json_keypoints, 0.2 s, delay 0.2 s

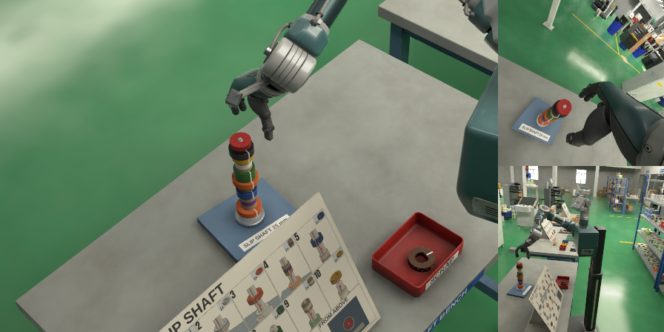R 530 25 309, 0 0 -100, 90 -43 0, 79, tips 15 0 124, 23 94 125, 6 94 125, -10 40 66, -21 39 60. Base. Camera -86 976 1396, 38 -57 -73, -87 -48 -8
{"arm": {"points": [529.6, 25.1, 429.1, 485.2, 46.0, 308.9, 574.6, 3.2, 309.3], "thumb": [14.8, 0.1, 124.0], "index": [23.4, 94.3, 125.0], "middle": [6.2, 94.1, 125.2], "ring": [-10.2, 40.3, 65.7], "little": [-21.3, 38.8, 59.9]}, "base": [0.0, 0.0, 0.000]}

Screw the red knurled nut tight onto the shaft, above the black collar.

{"arm": {"points": [479.1, 4.0, 462.7, 429.2, 13.1, 343.1, 527.5, -5.0, 342.4], "thumb": [15.1, 0.1, 124.0], "index": [23.3, 94.8, 124.9], "middle": [6.1, 94.7, 125.2], "ring": [-10.2, 40.4, 65.8], "little": [-21.0, 38.7, 59.8]}}
